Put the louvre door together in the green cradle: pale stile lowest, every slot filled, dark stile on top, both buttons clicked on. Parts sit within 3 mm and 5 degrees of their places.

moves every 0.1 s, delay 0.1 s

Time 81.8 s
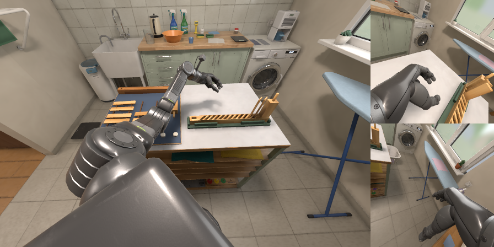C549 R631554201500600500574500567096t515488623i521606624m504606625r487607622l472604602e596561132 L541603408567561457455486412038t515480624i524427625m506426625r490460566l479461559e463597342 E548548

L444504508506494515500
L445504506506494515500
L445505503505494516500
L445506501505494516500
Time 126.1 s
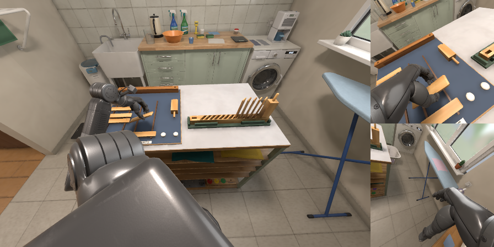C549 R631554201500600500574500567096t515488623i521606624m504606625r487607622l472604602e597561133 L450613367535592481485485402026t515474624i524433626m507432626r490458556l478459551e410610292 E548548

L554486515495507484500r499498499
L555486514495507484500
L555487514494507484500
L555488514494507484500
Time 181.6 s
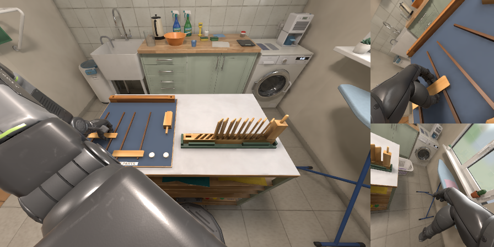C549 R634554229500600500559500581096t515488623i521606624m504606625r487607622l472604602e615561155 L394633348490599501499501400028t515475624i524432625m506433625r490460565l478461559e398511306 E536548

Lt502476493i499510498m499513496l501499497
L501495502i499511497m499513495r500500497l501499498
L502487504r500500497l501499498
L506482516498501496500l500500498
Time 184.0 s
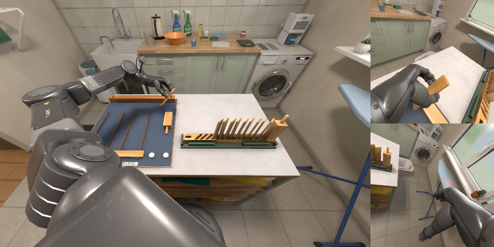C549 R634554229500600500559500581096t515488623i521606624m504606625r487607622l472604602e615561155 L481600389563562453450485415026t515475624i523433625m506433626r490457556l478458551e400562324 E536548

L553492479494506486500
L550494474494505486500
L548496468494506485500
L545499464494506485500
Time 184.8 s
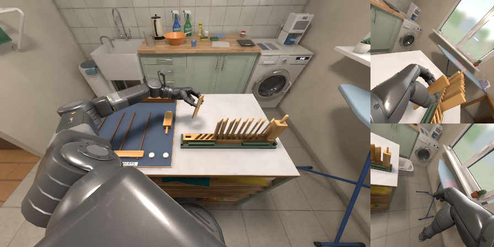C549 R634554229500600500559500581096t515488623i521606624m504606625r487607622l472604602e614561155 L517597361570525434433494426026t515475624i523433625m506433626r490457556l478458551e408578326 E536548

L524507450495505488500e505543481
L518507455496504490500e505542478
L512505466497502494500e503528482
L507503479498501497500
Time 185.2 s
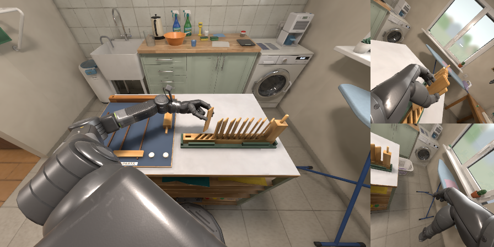C549 R634554229500600500559500581096t515488623i521606624m504606625r487607622l472604602e614561155 L525598344569512429428500430026t515475624i523433625m505434625r490457556l478458551e409593319 E536548

L503502490
hold
L500500501
hold
hold
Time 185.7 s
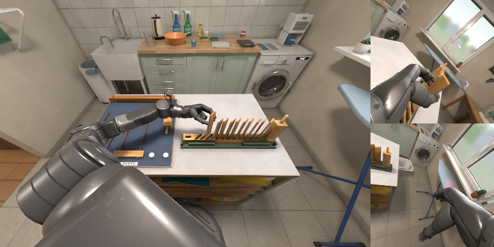C549 R634555229500600500559500581096t515488623i521606624m504606625r487607622l472604602e614561155 L526599341569511428428500431026t515475624i523433625m505434625r490457556l478458551e409594317 E536548

hold
hold
L499501501
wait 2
L500499500t500477493i500509498
hold
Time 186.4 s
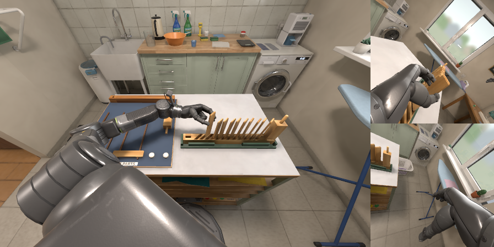C549 R634555229500600500559500581096t515488623i521606624m504606625r487607622l472604602e614561155 L526600341569511428428500431026t515475624i523433625m505434625r490457556l478458551e409594317 E536548

hold
L502500499501500499500
L505501497503499499500
L506501496503499499500
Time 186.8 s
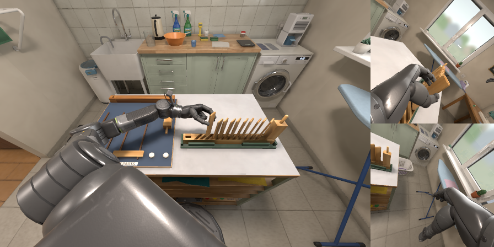C549 R634554229500600500559500581096t515488623i521606624m504606625r487607622l472604602e614561155 L526599340569511429428501431026t514475624i524433625m505434625r490457556l478458551e410595317 E536548

L505501496503499500500
L503502498
L501504500
L500509501
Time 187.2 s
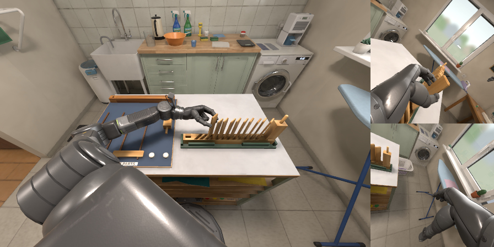C549 R634555229500600500559500581096t515488623i521606624m504606625r487607622l472604602e614561155 L528600339570513430429504430026t514475624i524433625m505434625r490457556l478458551e410596317 E536548

L500514501
L500516501
L500515501
L499512501
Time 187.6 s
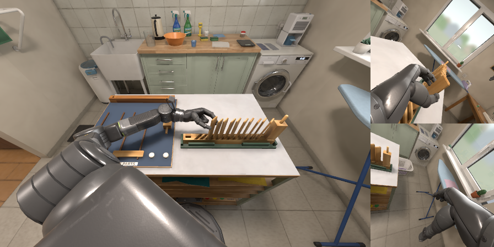C549 R634554229500600500559500581096t515488623i521606624m504606625r487607622l472604602e614561155 L528605339570513430429504430026t516475624i524433625m506434625r490457556l478458551e411599315 E536548

hold
hold
hold
hold
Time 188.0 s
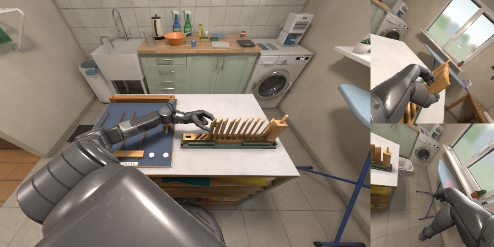C549 R634555229500600500559500581096t515488623i521606624m504606625r487607622l472604602e614561155 L528608339570513430429504430026t515475624i524433625m505434625r490457556l478458551e411600314 E536548

hold
hold
hold
hold
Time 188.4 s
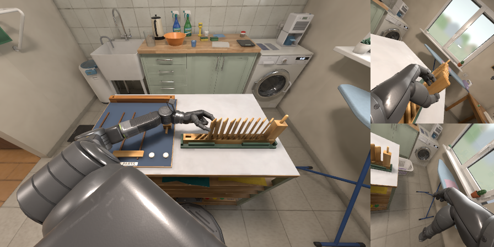C549 R634555229500600500559500581096t515488623i521606624m504606625r487607622l472604602e614561155 L528608339570513430429503430026t515475624i524433625m505434625r490457556l478458551e411600314 E536548

hold
hold
hold
hold
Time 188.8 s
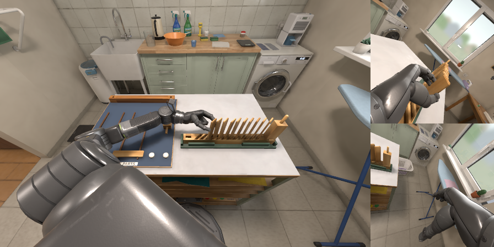C549 R634555229500600500559500581096t515488623i521606624m504606625r487607622l472604602e614561155 L528608339570513430429504430026t515475624i524433625m505434625r490457556l478458551e411600314 E536548

hold
hold
hold
hold
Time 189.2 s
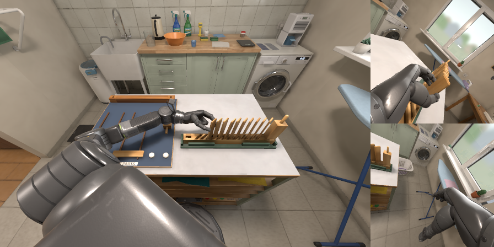C549 R634555229500600500559500581096t515488623i521606624m504606625r487607622l472604602e614561155 L528608339570513430429504430026t515475624i524433625m505434625r490457556l478458551e411600314 E536548

L500500501t499487497i499505499m501508497
L500501501t500499500i500501500m500501500
Lt500501500i500499500m500499500
Lt500501500i500498500m499498500
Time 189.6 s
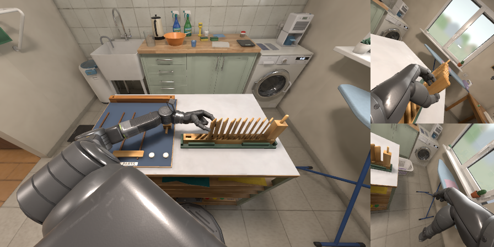C549 R634555229500600500559500581096t515488623i521606624m504606625r487607622l472604602e614561155 L528608339570513430429504430029t515476625i524433625m506433625r490457556l478458551e412600314 E536548

Lt500501500i500497500m500498500
Lt500502500i500497500m500498500
Lt500504500i500496500m500495500r500502502l500501501
L499500501t500503500r500502506l501502505
L493498507m501497500r500500505l500502504
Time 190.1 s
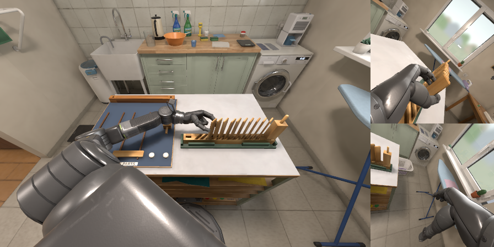C549 R634555229500600500559500581096t515488623i521606624m504606625r487607622l472604602e614561155 L528608339570513430429504430037t515480625i524428625m506428625r490459557l478459551e412600314 E536548

L487494514r500500503l501502504
L483482520503502499500r500500502l500501504
L484469522507505498500r500500502l501500504e498484513
L488455519510508497500r500500502e501481518
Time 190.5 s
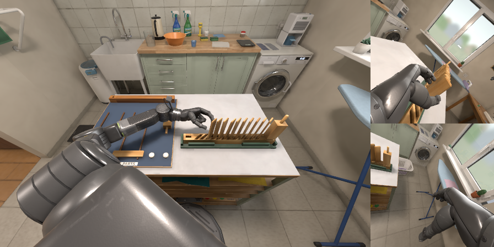C549 R634554229500600500559500581096t515488623i521606624m504606625r487607622l472604602e614561155 L523604345569514429428506431039t515481625i524427625m506426625r490459562l478461557e410596317 E536548

L493449510512510496500r500500502e504481519
L498444502513511496500r500500502l500500501
L502444496512512496500
L503445494511512495500r500501501
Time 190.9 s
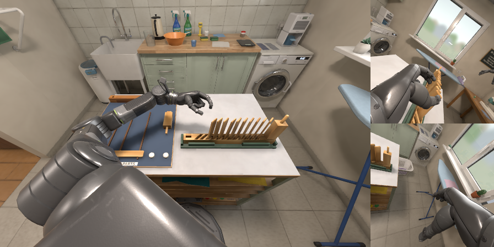C549 R634554229500600500559500581096t515488623i521606624m504606625r487607622l472604602e614561155 L520583348560524423420520444039t515481625i524427625m507426625r490459565l479461559e413589324 E536548

L502448495509512495500r500501501
L500458499507510496500
L499469502505508497500
L499484502
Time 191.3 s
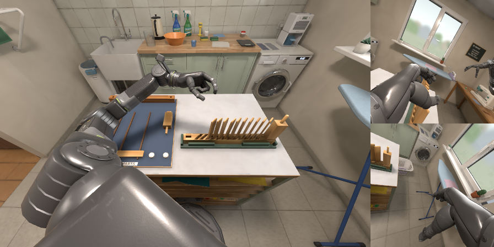C549 R634554229500600500559500581096t515488623i521606624m504606625r487607622l472604602e614561155 L520565346549530418414531459039t515481625i524427625m507426625r490460566l478461560e420586331 E536548

L500493501
hold
hold
hold
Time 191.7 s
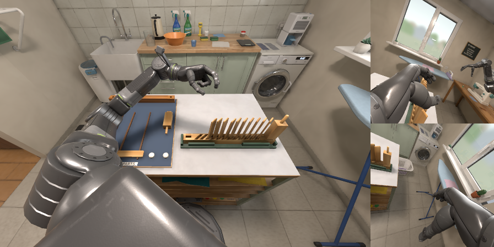C549 R634554229500600500559500581096t515488623i521606624m504606625r487607622l472604602e614561155 L520562346548531418413532462039t515481625i524427625m507426625r490460566l478461560e421586331 E536548

L500500501
L501501502500499501500
L502502505501497503500
L503504509501493505500
L504505513502490507500
L505506518503487508500
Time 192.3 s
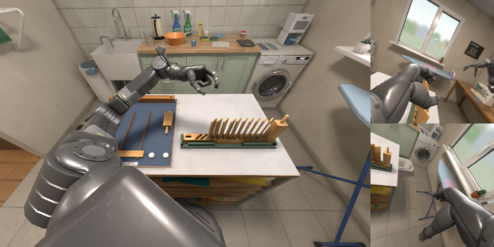C549 R634554229500600500559500581096t515488623i521606624m504606625r487607622l472604602e614561155 L521564349551534421414528457039t515481625i524427625m507426625r490460566l478461560e419584331 E536548

L506506522504484509500
L504505527505481508500
L502503532506478508500
L499500536507476506500e488486498
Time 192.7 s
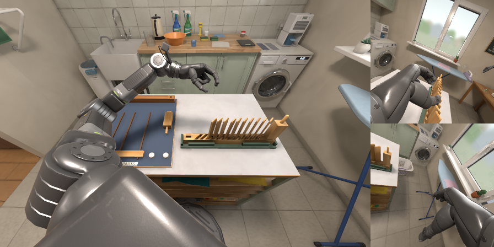C549 R634554229500600500559500581096t515488623i521606624m504606625r487607622l472604602e614561155 L524567359563544436423522440039t515481625i524427625m507426625r490460566l478461560e415578332 E536548

L496494538509475504500
L493488540512474501500
L489479539514475498500
L486472534516477495500
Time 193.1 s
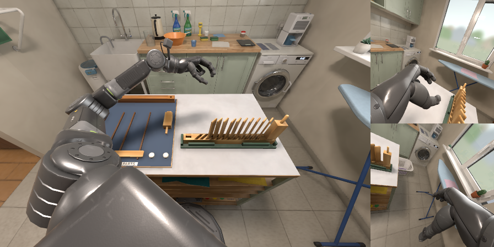C549 R634554229500600500559500581096t515488623i521606624m504606625r487607622l472604602e614561155 L523564375578554467447529420039t515481625i524427625m507426625r490460566l478461560e410572330 E536548

L484463528519480492500e483478493
L483457519521484490500e483477492
L483451509523489488500e482477490
L485450496524494487500e482479488
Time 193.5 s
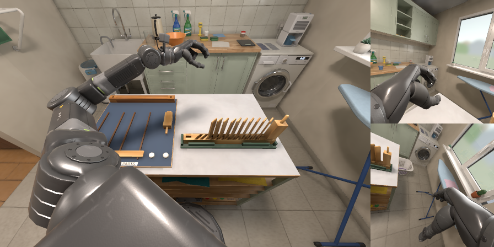C549 R634554229500600500559500581096t515488623i521606624m504606625r487607622l472604602e614561155 L517549386588548502472554421039t515481625i524427625m507426625r490460566l478461560e403563327 E536548

L487452482525500488500e481479486
L490458469524507490500
L492465458524513493500
L494475449522517497500
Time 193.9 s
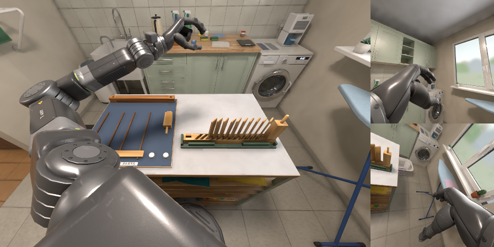C549 R634554229500600500559500581096t515488623i521606624m504606625r487607622l472604602e614561155 L512530379594531513481581444039t515481625i524427625m507426625r490460566l478461560e397554322 E536548

L495488443519520502500
L494502440516522506500
L492513441514523511500
L490523444511522515500
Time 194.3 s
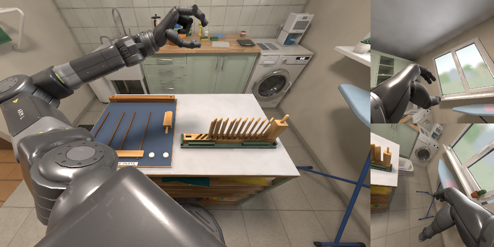C549 R634554229500600500559500581096t515488623i521606624m504606625r487607622l472604602e615561155 L509527355594533495467591473039t515481625i524427625m507426625r490460566l478461560e391548314 E536548

L487531449508521518500e489485482
L484536454506519520500e489489482
L480538461504516522500e491491483
L478537468503513523500e492492484
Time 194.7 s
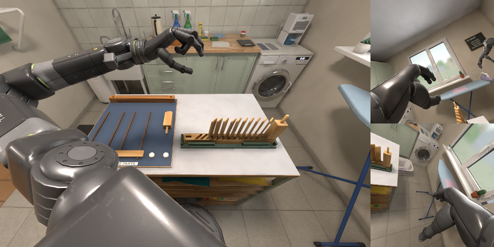C549 R634554229500600500559500581096t515488623i521606624m504606625r487607622l472604602e615561155 L503540334579556476442581496039t515481625i524427625m507426625r490460566l478461560e386543307 E536548

L477536474502511523500e493494486
L478533480501508521500e495494488
L479529484500506519500e495493488
L481524488500505517500e496495491
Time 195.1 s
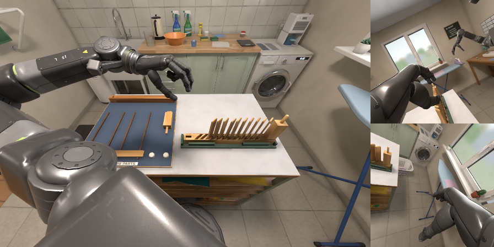C549 R634554229500600500559500581096t515488623i521606624m504606625r487607622l472604602e615561155 L493555324556577469421560507039t515481625i524427625m507426625r490460566l478461560e384540301 E536548

L484519492500503514500e497498493
L488514495500502510500
L492509497500501507500
hold
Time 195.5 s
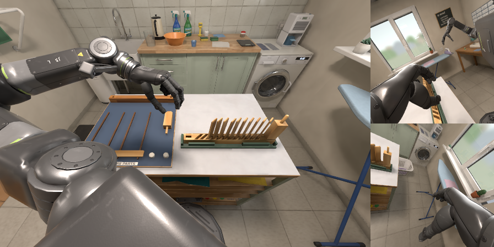C549 R634554229500600500559500581096t515488623i521606624m504606625r487607622l472604602e615561155 L486563320540585467412546510039t515481625i524427625m507426625r490460566l478461560e383539299 E536548

hold
hold
hold
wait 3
L495496501502504500500
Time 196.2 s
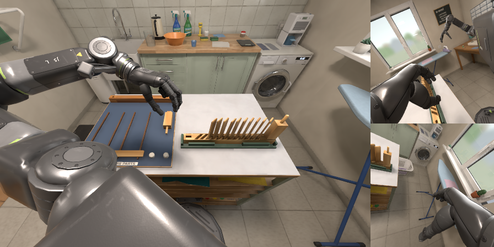C549 R634554229500600500559500581096t515488623i521606624m504606625r487607622l472604602e615561155 L486563320539586467411544510039t515481625i524427625m507426625r490460566l478461560e383538299 E536548

L487495501504508500500
L477501502506513500500
L469510502507516500500
L466518501508518500500
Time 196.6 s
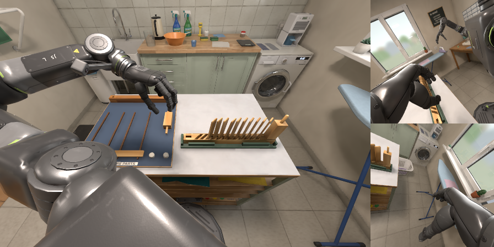C549 R634554229500600500559500581096t515488623i521606624m504606625r487607622l472604602e615561155 L479563320535588468413543524039t515481625i524427625m507426625r490460566l478461560e382538297 E536548

L467523501509518501500
L469527501509518501500
L471528501509518501500
L471529501508519501500
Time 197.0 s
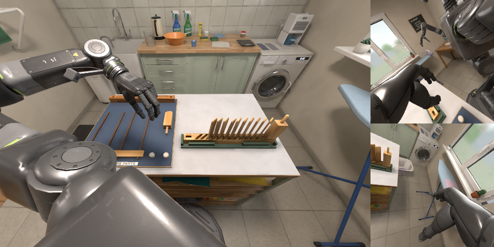C549 R634554229500600500559500581096t515488623i521606624m504606625r487607622l472604602e615561155 L466573320527592471422539549039t515481625i524427625m507426625r490460566l478461560e381538296 E536548

L471529501509519501500e500504501
L472530501509519501500
L473530500509518501500
L474530500509518501500
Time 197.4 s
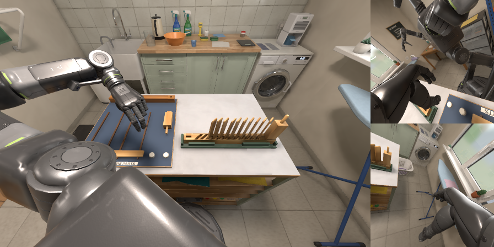C549 R634554229500600500559500581096t515488623i521606624m504606625r487607622l472604602e615561155 L454585320520595477438531572039t515481625i524427625m507426625r490460566l478461560e381539296 E536548

L474531500509518501500
L474532500509519501500
L474532500509519501500
L475531500509518501500
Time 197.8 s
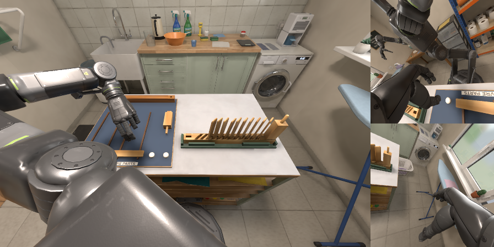C549 R634554229500600500559500581096t515488623i521606624m504606625r487607622l472604602e615561155 L443597320515598484458521588039t515481625i524427625m507426625r490460566l478461560e381538296 E536548

L475532500509518501500
L476533500509518500500e499501498
L476533500509519500500e499502498
L477534500509518500500
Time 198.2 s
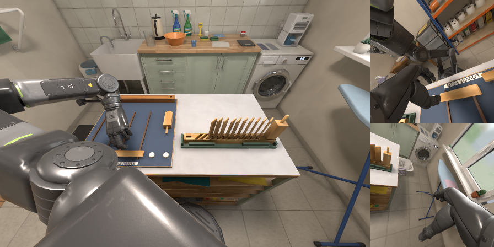C549 R634554229500600500559500581096t515488623i521606624m504606625r487607622l472604602e615561155 L432611320512599493481509598039t515481625i524427625m507426625r490460566l478461560e381538295 E536548

L478534500508517501500
L481531500506512501500
L486525501503506501500
L492515501
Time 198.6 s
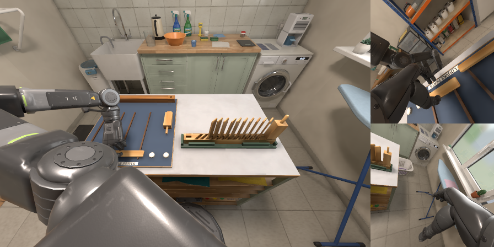C549 R634554229500600500559500581096t515488623i521606624m504606625r487607622l472604602e615561155 L424624320511599501501499600039t515481625i524427625m507426625r490460566l478461560e381538296 E536548

hold
hold
hold
hold
L501506501
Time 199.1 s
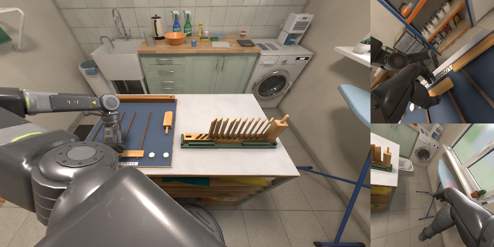C549 R634554229500600500559500581096t515488623i521606624m504606625r487607622l472604602e615561155 L422627320510599501502499600039t515481625i524427625m507426625r490460566l478461560e382538296 E536548

L501513501
L501517501
L501515501
hold
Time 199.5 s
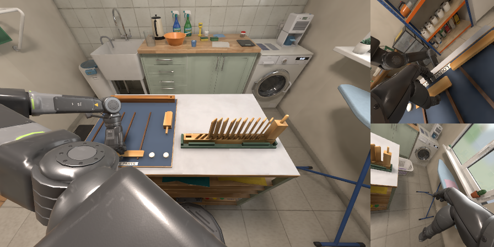C549 R634554229500600500559500581096t515488623i521606624m504606625r487607622l472604602e615561155 L423632321510599501502499600039t515481625i524427625m507426625r490460566l478461560e383540299 E536548

hold
L501500501
hold
hold
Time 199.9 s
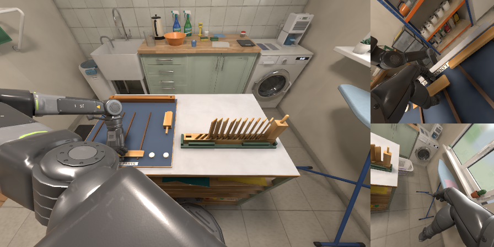C549 R634554229500600500559500581096t515488623i521606624m504606625r487607622l472604602e615561155 L423633321510599501502499600039t515481625i524427625m507426625r490460566l478461560e383540299 E536548

Lt500494500i500505500m500505500
hold
Lt499494500i500505500m500506500
L500499500t499494500i500506500m500506500
Lt500498500i500501500m500501500
